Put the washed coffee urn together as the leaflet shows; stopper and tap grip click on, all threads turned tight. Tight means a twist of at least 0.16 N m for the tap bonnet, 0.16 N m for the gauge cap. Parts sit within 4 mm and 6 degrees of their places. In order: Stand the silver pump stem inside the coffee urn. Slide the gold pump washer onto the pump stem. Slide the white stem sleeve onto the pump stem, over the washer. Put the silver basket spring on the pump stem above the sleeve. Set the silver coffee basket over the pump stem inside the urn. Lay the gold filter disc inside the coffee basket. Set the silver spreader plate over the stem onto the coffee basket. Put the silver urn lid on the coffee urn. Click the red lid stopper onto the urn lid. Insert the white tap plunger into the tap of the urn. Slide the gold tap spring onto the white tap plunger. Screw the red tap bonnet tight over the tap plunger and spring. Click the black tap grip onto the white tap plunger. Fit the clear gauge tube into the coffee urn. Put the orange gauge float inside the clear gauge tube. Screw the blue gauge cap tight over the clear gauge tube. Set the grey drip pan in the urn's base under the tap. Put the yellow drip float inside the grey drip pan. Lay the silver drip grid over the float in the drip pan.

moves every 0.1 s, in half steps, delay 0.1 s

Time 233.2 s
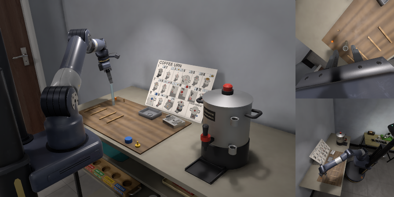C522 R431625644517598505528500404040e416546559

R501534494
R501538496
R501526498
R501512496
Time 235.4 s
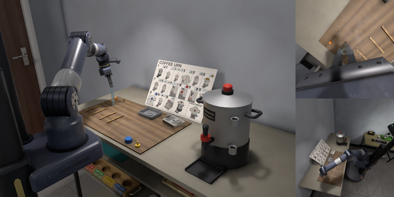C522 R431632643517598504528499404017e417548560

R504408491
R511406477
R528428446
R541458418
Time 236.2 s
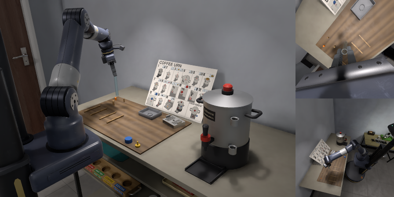C522 R444608620517598505528500404017e421522541

R547476406
R550474403
R549476406
R549476406
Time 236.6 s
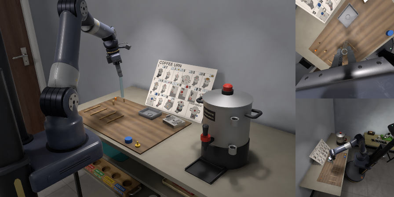C522 R455603597517598505528501404017e424508521

R549476406
R549476406
R549476406
R549476406
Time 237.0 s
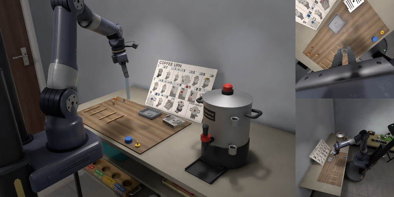C522 R465598579517598506528501404017e425503509

R549476406
R548476404
R549478406
R549478407
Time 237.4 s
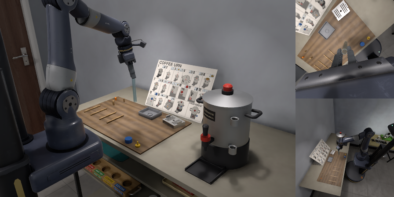C522 R475593559517598506528501404017e423499495

R551476405
R549476406
R549476406
R549476407
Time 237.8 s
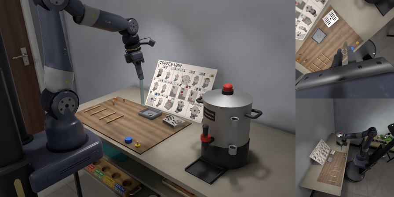C522 R486588538517598506528501404017e419497485

R551478407
R552478409
R556476410
R561476413
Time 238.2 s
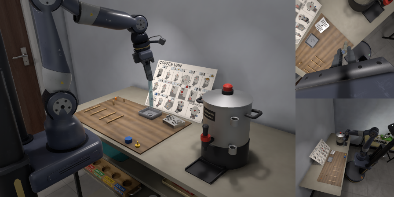C522 R497584518517598506528501404017e416497480

R566476416499502502500
R569476419
R573476422
R576476424
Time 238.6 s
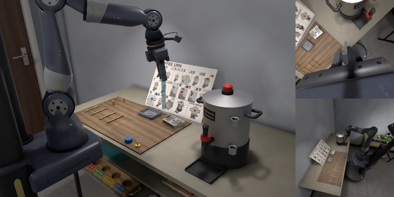C522 R513578498516599506527501404017e424497480

R579478429
R583478434500500498500
R586478440
R587476442
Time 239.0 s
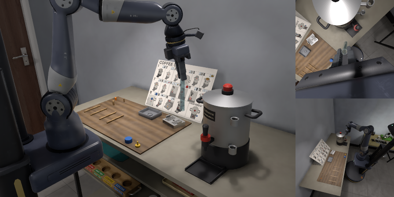C522 R528573485516599506527501404017e434499479

R589476443
R591476444
R590478449
R590478449
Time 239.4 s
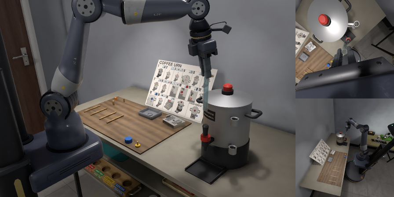C522 R548568473516599505527501404017e452506476

R586478450
R578480456
R556494468
R533506482
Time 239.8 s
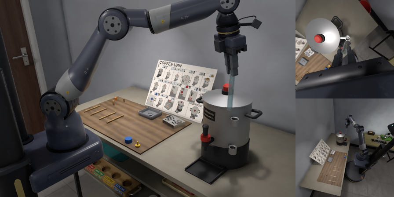C522 R567565462516599505528501404017e475523470

R513506493
hold
R498498500
hold
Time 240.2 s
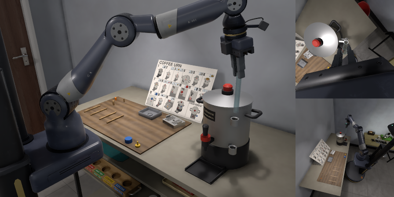C522 R569566461517598505527501404017e478525469

R498502500
R494514501500500498500
R490528502497500497500
R490528502
R494526501
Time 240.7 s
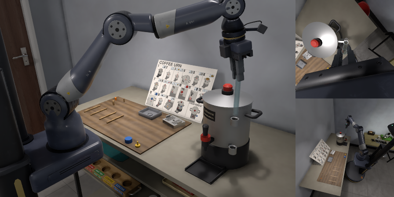C522 R568570461518598504527499404017e474522470

R498534500
R498548500
R498556500
R498558500
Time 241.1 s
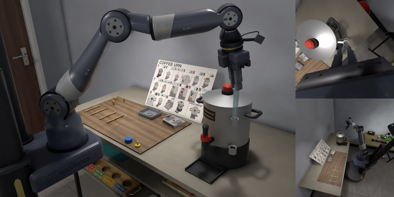C522 R568579461518598504527499404017e474522470

R498558500
R498552500
R496540499
R496526499
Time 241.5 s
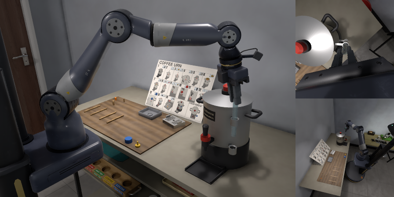C522 R568590461518598504527499404017e475522470

R498512500
hold
R498498500
hold
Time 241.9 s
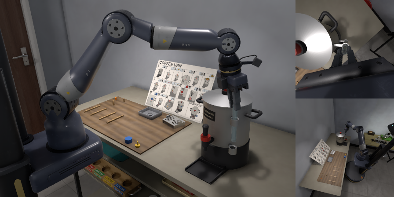C522 R568594461518598504527499404017e475523470

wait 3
R496498501
hold
hold
R496516501501500504500
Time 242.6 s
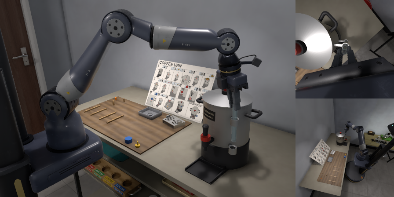C522 R568594461518598504527499404017e475522470

R496532501
R498534500
R498524500
R496520501
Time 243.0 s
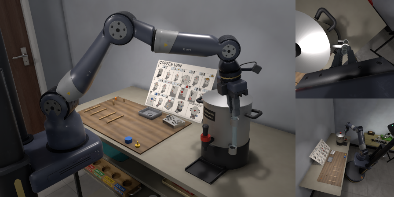C522 R568600461517599504527499404017e476524470

R496518501
R496516501
R496516501501500504500
hold
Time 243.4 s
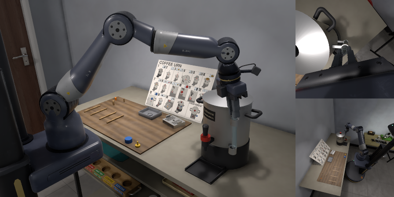C522 R568601461518598504527499404017e476524470

hold
R497496503
R497476503
R497460503
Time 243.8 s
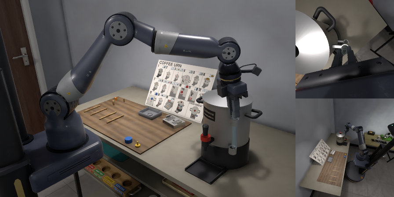C522 R568599461516599504527500404017e476524470

R496460501
R496476501
R498492500
hold
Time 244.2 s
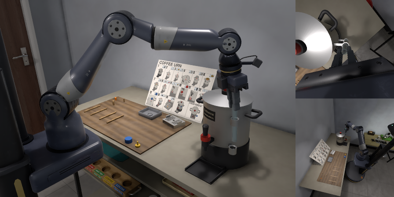C522 R568594461516599504527500404017e476523470

hold
R500516500501500506500
R502532500502500510500
R502536500502500508500
R500524500501500504500
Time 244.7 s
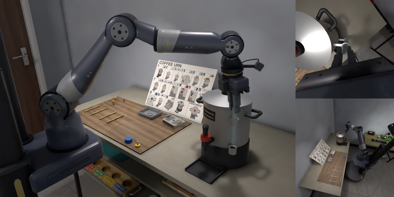C522 R568599461511599505527502404017e479527469

R498520500
R498520500
hold
hold
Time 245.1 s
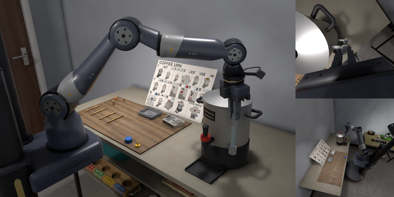C522 R568603461510599506527503404017e480528469

hold
R500500500500500500517
hold
R498500499
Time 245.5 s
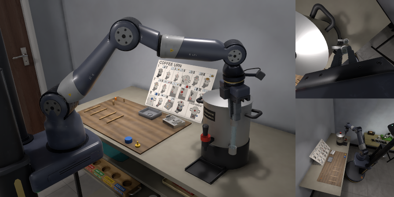C522 R568603461510599505527503404024e480528469

R498498499
hold
hold
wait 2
R498466500
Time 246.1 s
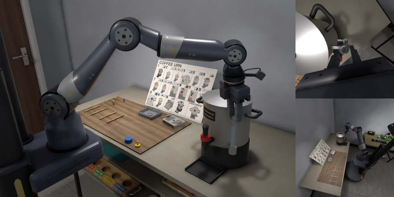C522 R568603461510599506527503404034e481529469

R496432501498500499500
R488412509497498497500
R475416523498496499503
R449454544498492499500
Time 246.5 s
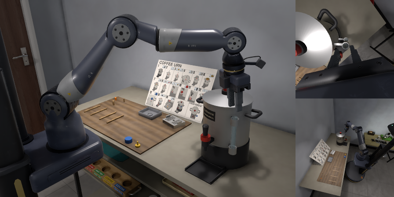C522 R568592462511599504528501404034e478525470

R427502563499490496500
R419526572501488496500
R417530574501488498500
R419530572501490498500
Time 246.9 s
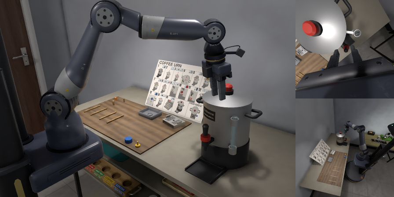C522 R552590476513599505536500407037e460511477

R419530572501492498500
R419530574502492500500
R420530575502492500500
R424530576502494500500
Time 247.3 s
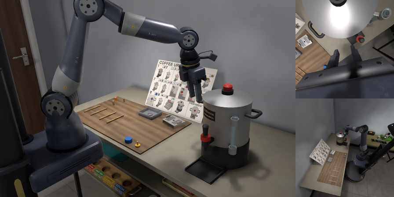C522 R537596490515599506541500409037e450505481

R427530578502494500500
R428532582501492498500
R430530583501492498500
R436530584502492500500
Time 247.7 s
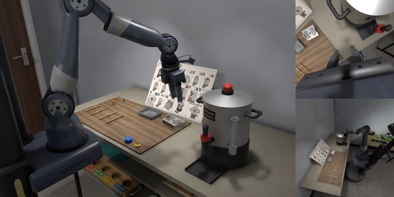C522 R521603508516598508545500411037e441502485

R437530586502492500500
R438530590501488498500
R442528589503486497500
R444530592506484499500
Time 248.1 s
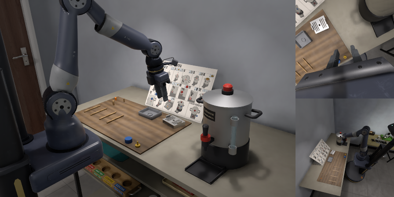C522 R505610529517598509553499415037e436501492

R447530595506484499500
R447530595503486497500
R447530595503490497500
R449530595504490499500
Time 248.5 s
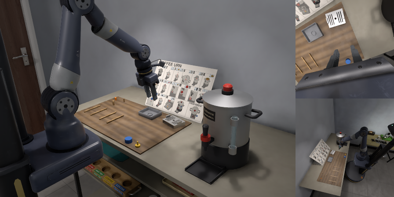C522 R493617550518597514561500421037e436503502

R449530595504490499500
R449530595504490499500
R451528594503490497500
R449530595503490497500
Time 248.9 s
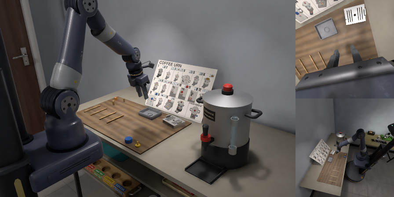C522 R484623568518597516566501425037e437506511

R447530595504490499500
R449528595504490499500
R449528595504490499500
R449530593504490499500
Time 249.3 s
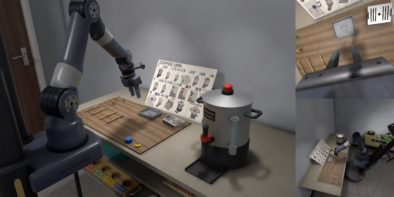C522 R472630589518596519572500430037e435513525

R449530593503490497500
R447530595503490497500
R449528593504490499500
R448528591504490499500
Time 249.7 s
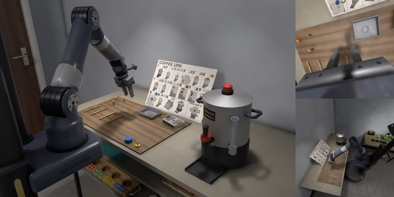C522 R459637613518596523577500436037e430525542

R449528593503490497500
R449528593503490497500
R449528593504490499500
R451528593504490499500
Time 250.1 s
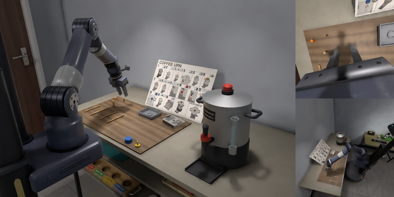C522 R449643631518595525581500441037e426535551

R449528593503490497500
R449528593503490497500
R452526588504490499500
R460522572502492500500
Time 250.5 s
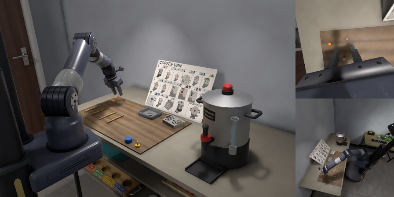C522 R437651654517594528586500448037e419558564

R470514553502494500500
R484506529
R496500509
hold
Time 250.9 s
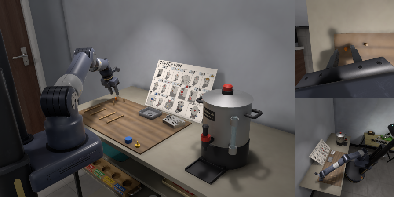C522 R432654664517594529587500451037e417570567

hold
hold
hold
R503496495
hold
